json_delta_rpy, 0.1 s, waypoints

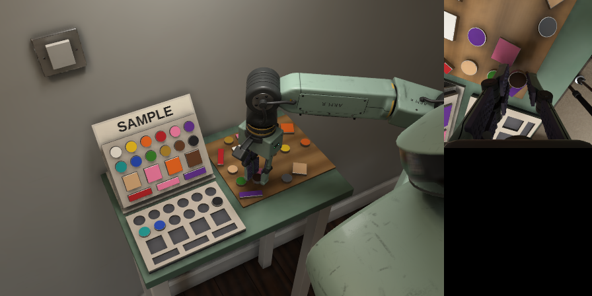R 601 -48 60, 0 0 -100, -94 -34 0, 24. Base. Camera 63 354 833, 61 -35 -72, -51 -86 -1

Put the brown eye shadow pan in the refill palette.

{"arm": {"position": {"x": 9.7, "y": 128.5, "z": -5.7}, "rotation": {"roll": 0.3, "pitch": -0.1, "yaw": 5.9}, "grip": 0.15}, "base": {"forward": 0.5, "left": 0.0, "turn_left": 0.0}}
